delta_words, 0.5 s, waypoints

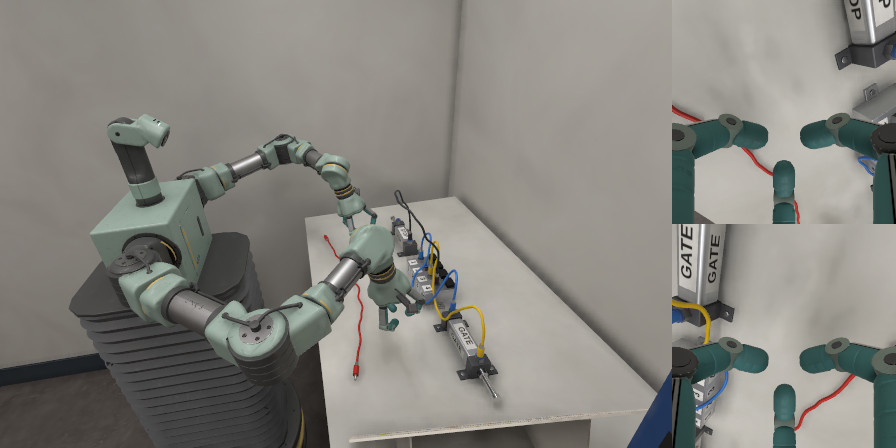R 95 614 616, 26 96 11, -97 25 8, 28, tips 0 -22 133, 19 11 132, -19 11 132. L 31 616 1001, 29 95 -8, 94 -27 21, 29, tips 0 23 133, 19 -11 133, -19 -11 132. Base. Camera 718, -5 49 87, 100 9 0

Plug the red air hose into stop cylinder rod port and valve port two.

R left 90 down 3 near 23 tipnear 29 ccw 13 tipleft 18 open 1t500500500i500501500m499499500 L left 99 down 1 away 81 tipaway 28 cw 17 tipleft 21 close 1t500500500i500500499m500500500 B500500500
